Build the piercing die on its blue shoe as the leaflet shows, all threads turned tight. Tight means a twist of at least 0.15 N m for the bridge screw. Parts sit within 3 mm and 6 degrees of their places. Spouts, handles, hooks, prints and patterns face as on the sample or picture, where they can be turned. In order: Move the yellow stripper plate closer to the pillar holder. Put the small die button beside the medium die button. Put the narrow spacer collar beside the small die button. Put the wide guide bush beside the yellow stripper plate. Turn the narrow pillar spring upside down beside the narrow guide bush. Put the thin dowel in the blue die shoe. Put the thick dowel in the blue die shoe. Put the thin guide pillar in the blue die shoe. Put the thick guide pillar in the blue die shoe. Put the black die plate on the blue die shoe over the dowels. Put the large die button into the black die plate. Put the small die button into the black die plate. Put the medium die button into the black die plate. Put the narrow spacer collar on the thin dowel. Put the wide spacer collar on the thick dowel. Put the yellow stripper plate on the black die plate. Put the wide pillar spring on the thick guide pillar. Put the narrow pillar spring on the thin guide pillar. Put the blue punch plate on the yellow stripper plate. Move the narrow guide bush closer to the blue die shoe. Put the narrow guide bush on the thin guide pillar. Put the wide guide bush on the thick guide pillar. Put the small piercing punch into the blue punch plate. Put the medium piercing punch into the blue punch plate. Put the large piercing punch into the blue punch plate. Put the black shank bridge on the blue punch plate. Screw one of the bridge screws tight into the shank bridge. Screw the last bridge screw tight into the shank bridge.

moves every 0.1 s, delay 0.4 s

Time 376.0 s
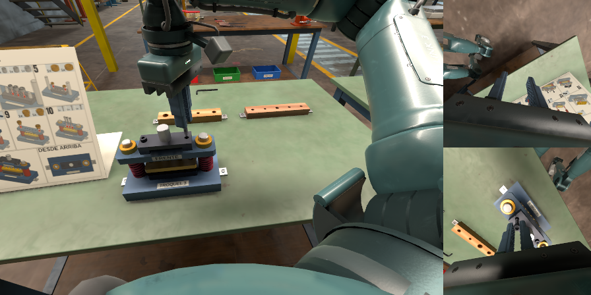C543 R485556326500600500467500406012e559510336 L380540260500600500422500562040e380516192 E468543

R500505500
R500506500
R500506500
R500505500
R500505500
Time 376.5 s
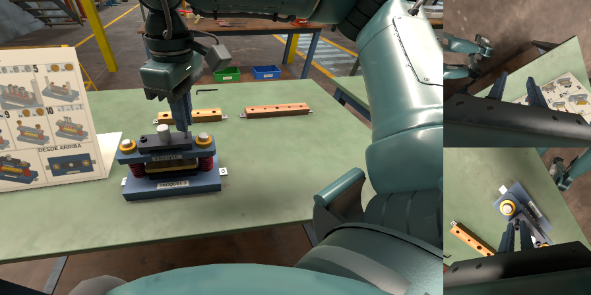C543 R485559326500600500467500406012e560510336 L380540260500600500422500562040e380516192 E468543

R500506500
R500506500
R500506500
R500505500
hold
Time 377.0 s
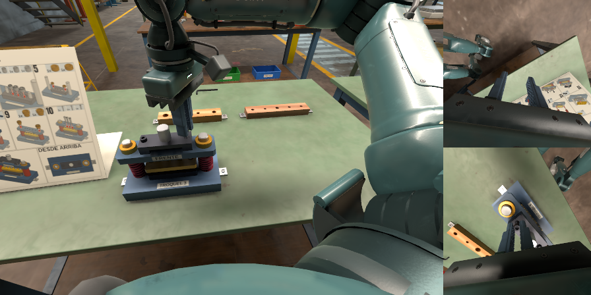C543 R485562326500600500467500406012e560512336 L380540260500600500422500562040e380516192 E468543

hold
R500502501500525500500
R500502501501550500500e501491496
R500502501501558500500
R500502501501559500500e501488494
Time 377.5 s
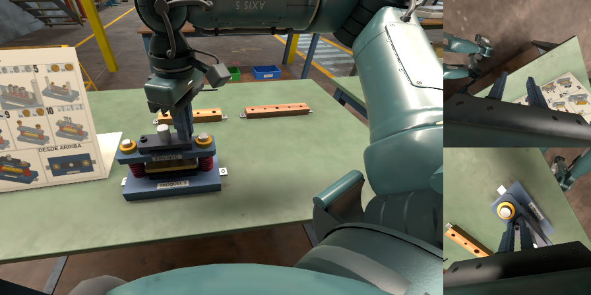C543 R485564326500600500467500406012e560512337 L380540260500600500422500562040e380516192 E468543

R500501501501559500500
R500501501501559500500e500488494
R500501500501559500500
R500501500501559500500e500486493
R500501500500559500500
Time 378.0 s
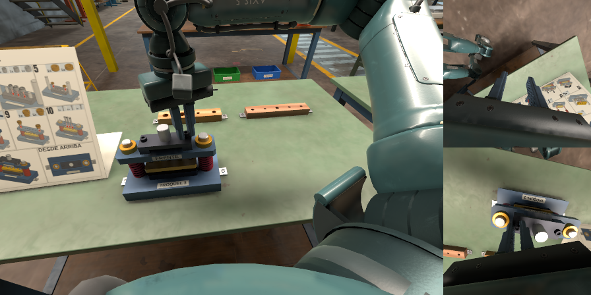C543 R485564326500600500405500469012e560507334 L380540260500600500422500562040e380516192 E468543

R500501500500559500500e500486491
R500501500501558500500
R500500500501558500500
R500500500501559500500e498484490
R500500500501559500500
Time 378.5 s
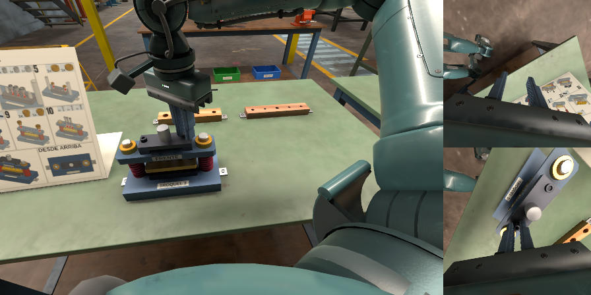C543 R485564326500600500439500579012e560500330 L380540260500600500422500562040e380516192 E468543

R500500500501558500500e497483487
R500500500501558500500e498490492
R500500500501559500500e500497498
R500500500501559500500e500499499
R500500500501558500500e500500500
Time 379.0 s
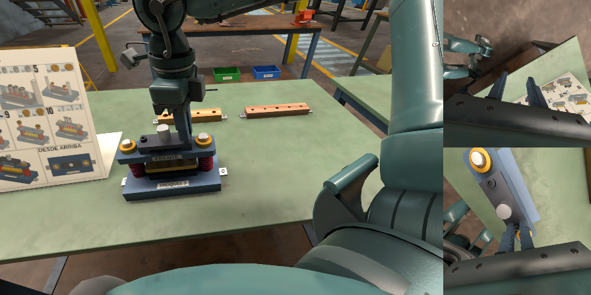C543 R485564326500600500534500594012e558492324 L380540260500600500422500562040e380516192 E468543

R500499500501558500500e500498499
R500499500500559500500e499497498
R500499500500559500500e500500500
R500499500501559500500
R500499500500555500510
